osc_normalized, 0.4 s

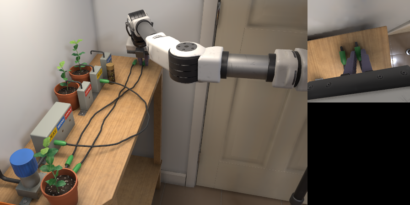R 797 -400 15, 0 -36 -93, -100 -1 0, 13. Camera 563 657 626, 14 -78 -60, -98 -18 0

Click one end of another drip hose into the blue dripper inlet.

[0.006, 0.038, 0.100, 0.001, -0.001, 0.098, 0.99]
